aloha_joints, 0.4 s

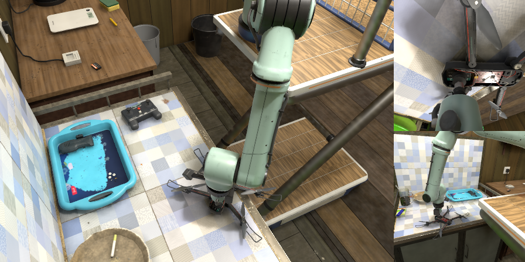R joints -57 72 -3 91 9 17 84, 627 341 711, 0 0 -100, -60 -80 0, 0. Camera 872 731 1533, -28 -61 -74, -91 42 0
[-0.992, 1.258, -0.051, 1.594, 0.164, 0.296, 1.460, 0.00]

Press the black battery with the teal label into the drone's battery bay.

[-0.990, 1.267, -0.050, 1.584, 0.162, 0.296, 1.459, 0.00]
